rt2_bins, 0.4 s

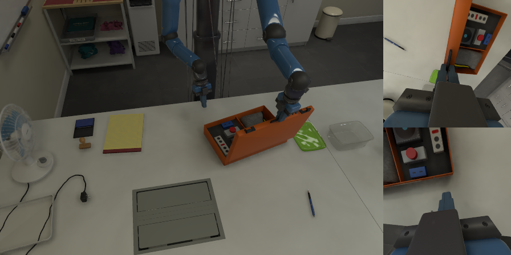R 365 -111 162, 33 8 -94, 24 -97 0, 0. L 695 161 340, -12 -3 -99, -96 -24 12, 8. Base. Camera 1444 -364 1182, -67 11 -74, 17 99 0

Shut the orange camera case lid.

0 128 128 128 128 128 128 255 117 125 130 131 119 128 230 128 128 128
